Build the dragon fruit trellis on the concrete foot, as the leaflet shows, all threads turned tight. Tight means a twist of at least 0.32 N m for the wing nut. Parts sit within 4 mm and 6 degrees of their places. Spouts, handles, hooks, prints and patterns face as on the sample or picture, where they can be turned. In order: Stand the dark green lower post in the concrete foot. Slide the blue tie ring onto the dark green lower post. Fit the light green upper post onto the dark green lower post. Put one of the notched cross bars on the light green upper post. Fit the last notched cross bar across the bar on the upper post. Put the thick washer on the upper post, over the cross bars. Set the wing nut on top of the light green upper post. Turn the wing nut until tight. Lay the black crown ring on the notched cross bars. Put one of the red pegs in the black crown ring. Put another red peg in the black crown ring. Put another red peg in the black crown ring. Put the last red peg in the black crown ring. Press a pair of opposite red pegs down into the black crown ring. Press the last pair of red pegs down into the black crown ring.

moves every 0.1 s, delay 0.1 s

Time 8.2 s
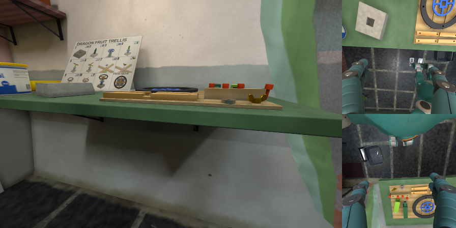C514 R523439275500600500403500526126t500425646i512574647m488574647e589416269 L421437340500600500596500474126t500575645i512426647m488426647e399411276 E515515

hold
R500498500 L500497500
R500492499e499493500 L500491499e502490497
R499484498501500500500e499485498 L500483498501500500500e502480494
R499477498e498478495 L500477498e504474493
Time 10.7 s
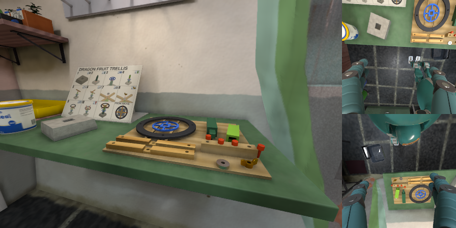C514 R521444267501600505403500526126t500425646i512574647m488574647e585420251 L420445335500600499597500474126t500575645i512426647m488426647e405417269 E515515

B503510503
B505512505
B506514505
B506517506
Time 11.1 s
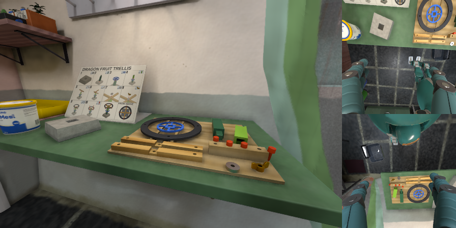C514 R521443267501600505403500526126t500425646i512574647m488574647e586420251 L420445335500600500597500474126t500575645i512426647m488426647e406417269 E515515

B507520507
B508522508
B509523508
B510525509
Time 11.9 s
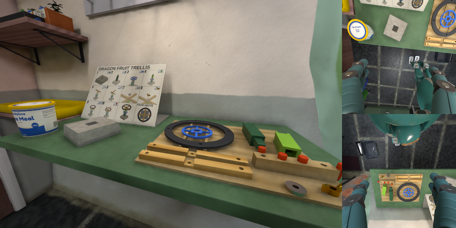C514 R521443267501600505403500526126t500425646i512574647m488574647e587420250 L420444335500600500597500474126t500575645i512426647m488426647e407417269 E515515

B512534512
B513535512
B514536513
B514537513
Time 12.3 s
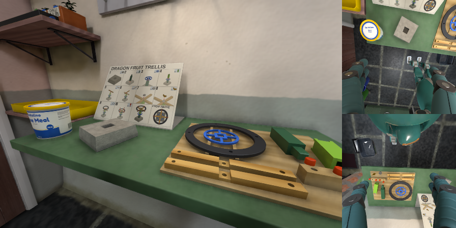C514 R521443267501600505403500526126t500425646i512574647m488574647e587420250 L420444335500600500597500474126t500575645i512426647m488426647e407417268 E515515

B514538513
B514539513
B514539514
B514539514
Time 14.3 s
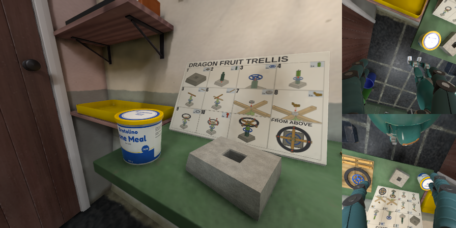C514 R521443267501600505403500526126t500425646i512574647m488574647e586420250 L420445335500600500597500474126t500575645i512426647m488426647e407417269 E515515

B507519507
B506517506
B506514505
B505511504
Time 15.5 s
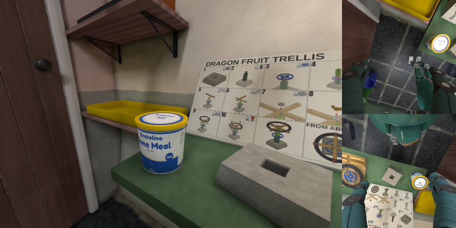C514 R521443267501600505403500526126t500425646i512574647m488574647e585420251 L420444335500600500597500474126t500575645i512426647m488426647e405417269 E515515

hold
hold
hold
E492499
E470495
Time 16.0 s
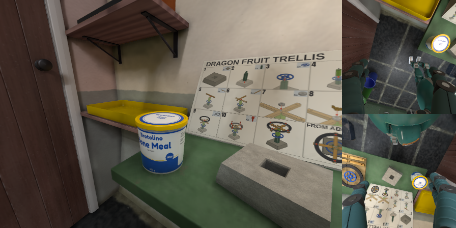C514 R521443267501600505403500526126t500425646i512574647m488574647e585420251 L420445335500600500597500474126t500575645i512426647m488426647e405417269 E515515

E438490
E406485
E380481
E367479
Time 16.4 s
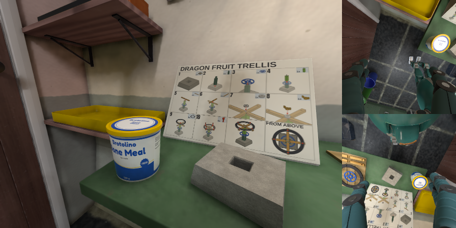C512 R512444271500600505400500504126t500425646i512574647m488574647e578420269 L399445315500600500600500495126t500575645i512426647m488426647e398418247 E503513

E368479
E385481
E414486
E449492
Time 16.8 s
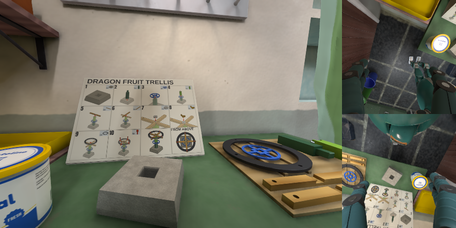C507 R486446271497600504413500450126t500425646i512574647m488574647e543423304 L367447247500600500587500550126t500575645i512426647m488426647e403420190 E470508

hold
hold
hold
hold
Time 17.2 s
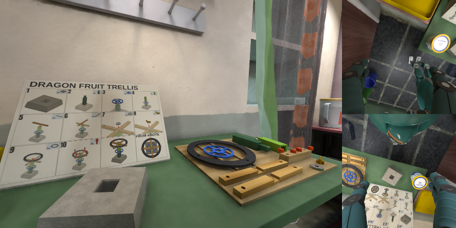C505 R479447268497600504424500435126t500425646i512574647m488574647e529423311 L365448224500600500577500564126t500575645i512426647m488426647e411420173 E460506

hold
hold
R506504506500510500500t500505500i500495500m500495500
R513509514499521501500t500512500i500488500m500488500
R521515522499532501500t500511500i500489500m500489500
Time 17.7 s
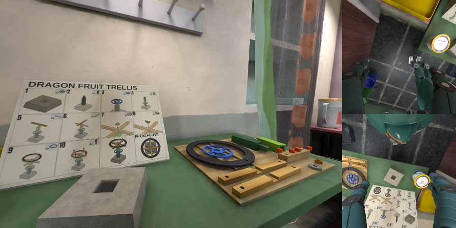C505 R481448270497600504417500444125t500428646i512570647m488570647e530423312 L365448223500600500577500564126t500575645i512426647m488426647e411420173 E460506

R526519528498541501500t500509499i500490499m500490499e545504515
R528520531498546502500t500507499i500489499m500489499
R528520530499546502500t500506500i500489500m500489500e554501507
R528521530499546501500t500506500i500488500m500488500e554502501
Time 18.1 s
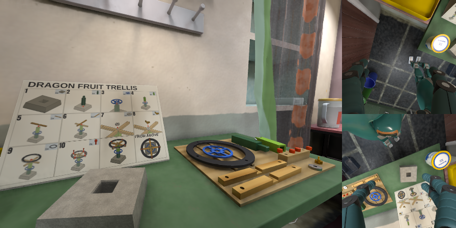C505 R492457282496600504400496503097t500441645i512555646m488555646e548426318 L365448223500600500577500564126t500575645i512426647m488426647e411420173 E460506

R528520530498546502500t500507500i500487500m500487500e551507501
R528521531498547502500t500508500i500488500m500488500e546513501
R529520531498547501500t500508500i500489500m500489500e543513498
R528520530498546501500t500509500i500495500m500495500
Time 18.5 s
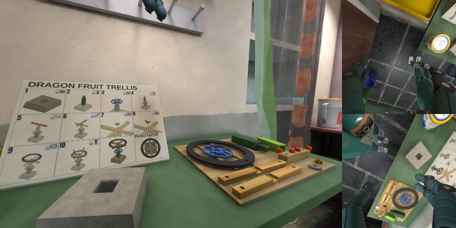C505 R504466295497600503427495568074t500449646i512541647m488541647e571428319 L365448223500600500577500564126t500575645i512426647m488426647e411420173 E460506

R528520530499546502500t500509500i500496500m500496500
R528522530499546501500t500509500
R528521531499546501500t500501500i500496500m500496500
R528520532498546501500t500511498i500489498m500489498
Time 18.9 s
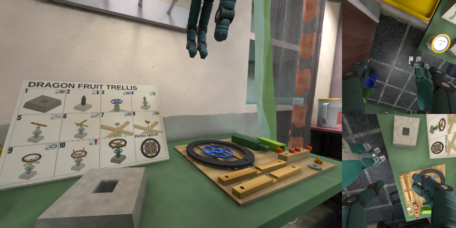C505 R517475308497600503488496599059t500460646i512536647m488536647e588436316 L365448223500600500576500564126t500575645i512426647m488426647e411420173 E460506

R529520531498546502500t500503500i500498500m500498500
R529521531499547501500t500514498i500493499m500493499
R529521530499546501500t500499501i500506501m500506501
R528521530499546501500
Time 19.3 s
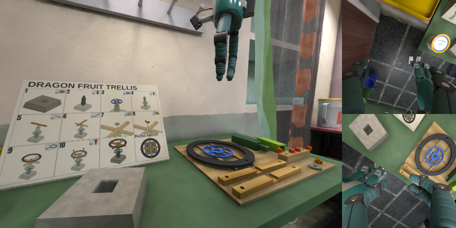C505 R530484322497600503556499583043t500469645i512529646m488529646e602443311 L365448223500600500577500564126t500575645i512426647m488426647e411420173 E460506

R528521531499547501500
R528521530499546502500
R529521530499546502500
R528520530498546501500
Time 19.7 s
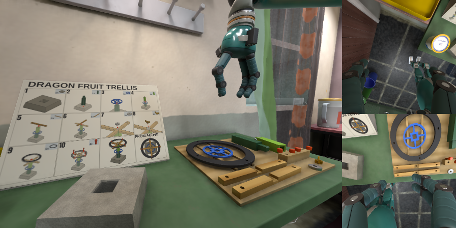C505 R542494335496600503596503526054t500464646i512535647m488535647e611447305 L365448223500600500577500564126t500575645i512426647m488426647e411420173 E460506

R528520531498546501500
R528521530499546501500
R528521530499546501500e506505496
R529521531499547502500
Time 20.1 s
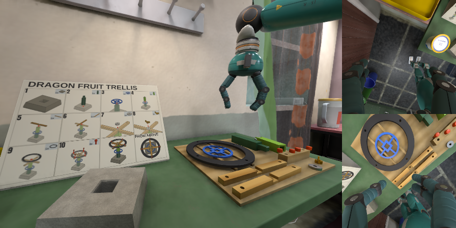C505 R555503349497600503590504457054t500464646i512535647m488535647e615449301 L365448223500600500577500564126t500575645i512426647m488426647e411420173 E460506

R528520530499546502500
R529522530498546501500
R527520530499546501500
R528520530499546501500
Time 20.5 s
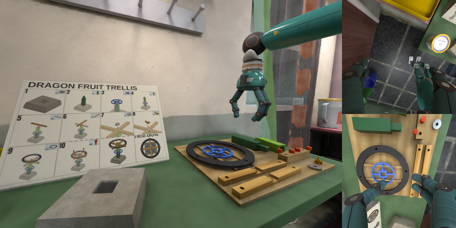C505 R568513362496600503540504408054t500464646i512535647m488535647e616450301 L365448223500600500577500564126t500575645i512426647m488426647e411421173 E460506

R528520530499546501500
R528520530499546501500
R528521530499546502500
R528521530499546502500
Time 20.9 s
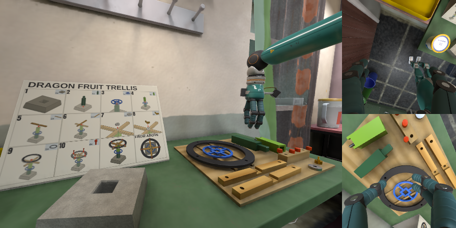C505 R581522376497600503470502405054t500464646i512535647m488535647e612451305 L365448223500600500577500564126t500575645i512426647m488426647e411421173 E460506

R527521529499545501500
R524523527499544501500
R520524523499540502500
R513522514499528501500
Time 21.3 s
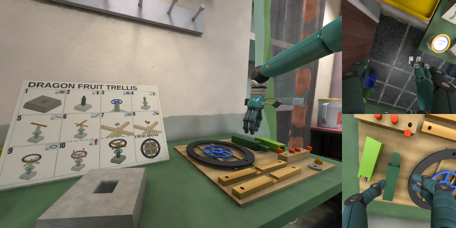C505 R592532388497600503416499445054t500464646i512535647m488535647e605455313 L365448223500600500577500564126t500575645i512426647m488426647e411421173 E460506

R505518506500515500500e492504508
R501510501
R500502500501501500500
hold
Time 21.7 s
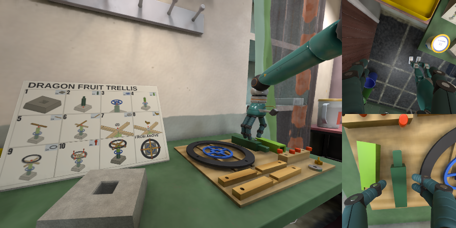C505 R594539390497600504407498464054t500464646i512535647m488535647e601458317 L365449223500600500577500564126t500575645i512426647m488426647e411421173 E460506

hold
R500502500498499498500
R500505499497498497500
R499509499497498497500
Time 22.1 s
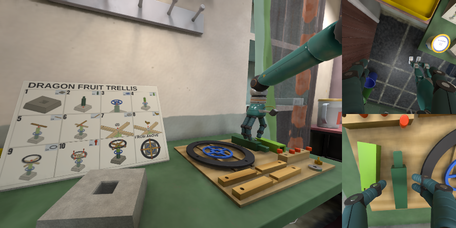C505 R594539390498600502407499463054t500464646i512535647m488535647e600458318 L365449223500600500577500564126t500575645i512426647m488426647e411421173 E460506

R500511499498499498500
R500512500
R501512500
R500512500
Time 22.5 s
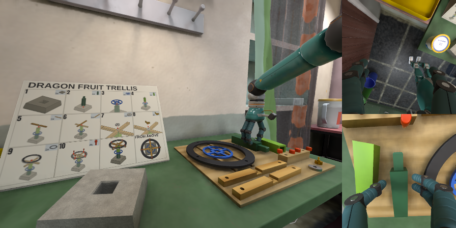C505 R595544390501600500408501462054t500464646i512535647m488535647e598460320 L365449223500600500577500564126t500575645i512426647m488426647e411421173 E460506

R499510500
hold
R500501500
hold
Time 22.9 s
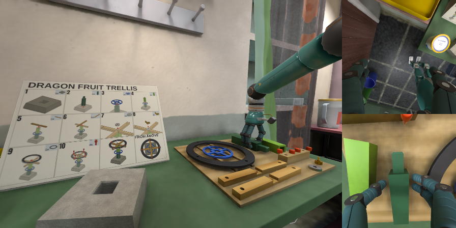C505 R595548390501600500408500462054t500464646i512535647m488535647e597462320 L365449223500600500577500564126t500575645i512426647m488426647e411421173 E460506

hold
Rt500505500i500495500m500495500
hold
Rt500505500i500495500m500495500
Rt500506500i500495500m500495500
Rt500506500i500495500m500495500
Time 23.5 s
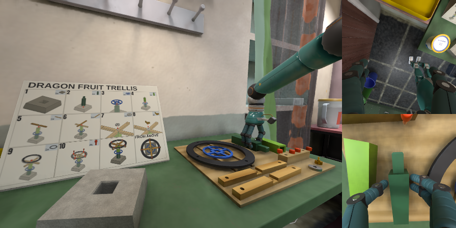C505 R595548390501600500408500462045t500469646i512531647m488531647e597462320 L365449223500600500577500564126t500575645i512426647m488426647e411421173 E460506

Rt500506500i500495500m500495500
Rt500506500i500495500m500495500
Rt500503500i500495500m500495500
Rt500507498i500495499m500495499
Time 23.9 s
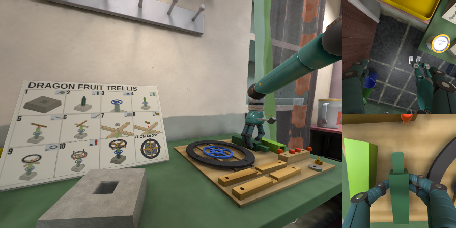C505 R595548390501600500408500462034t500475646i512526647m488526647e597462320 L365449223500600500577500564126t500575645i512426647m488426647e411421173 E460506

Rt500519493i500486496m500486496
Rt500530485i500478491m500478491
Rt500532484i500475490m500475490
Rt500532484i500474490m500474490
hold
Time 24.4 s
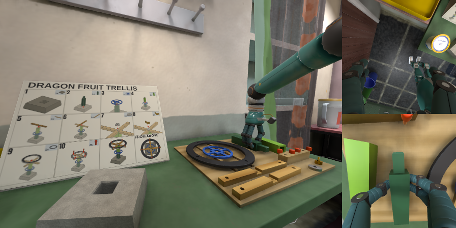C505 R595548390501600500408500462030t500477645i512525646m488525646e597462320 L365449223500600500577500564126t500575645i512426647m488426647e411421173 E460506

hold
R500490500
R499479499500501501500
R494472496499505505500
R488472492499510509500
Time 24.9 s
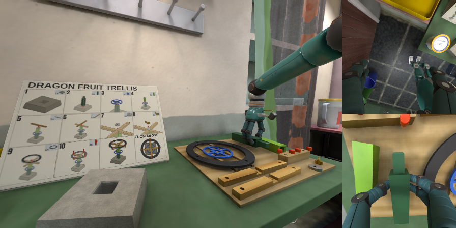C505 R594542389499600499407499463030t500477645i512525646m488525646e598460319 L365449223500600500577500564126t500575645i512426647m488426647e411421173 E460506

R479478486498513511500
R471486481497514512500
R467490479497515512500
R466491479496515512500
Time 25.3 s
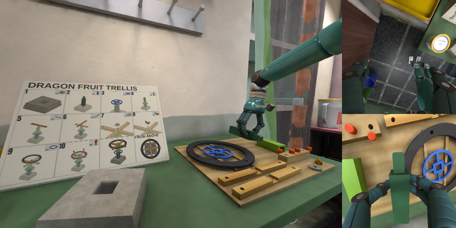C505 R583533383483598498403483483030t500477645i512525646m488525646e604456314 L365449223500600500576500564126t500575645i512426647m488426647e411421173 E460506

R467491479495514512500
R467490479495513512500
R467490479494513512500
R467491479494513512500
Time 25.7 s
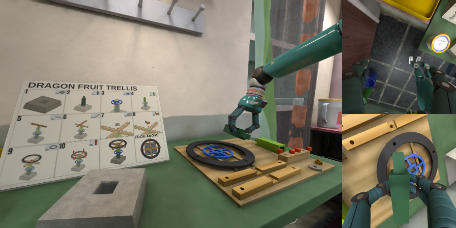C505 R568529373465594497406465505030t500477645i512525646m488525646e610453308 L365449223500600500577500564126t500575645i512426647m488426647e411421173 E460506

R467491479493513512500
R467491479492513512500
R467491480492512512500e508502491
R466491479492512512500
